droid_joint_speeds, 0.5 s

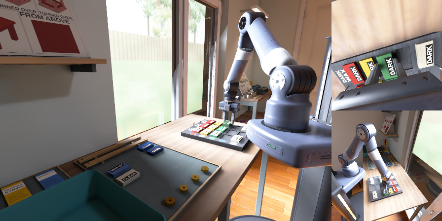R joints 87 51 99 0 29 48, 84 -404 52, 0 0 -100, -71 71 0, 39. Torso joints 578. Base. Camera 603 598 395, -12 -96 -24, -99 13 -1

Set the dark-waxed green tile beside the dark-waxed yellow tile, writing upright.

[-0.01, 0.00, 0.00, 0.00, 0.00, 0.01, 0.73, 0.000, 0.000, 0.000, 0.000]
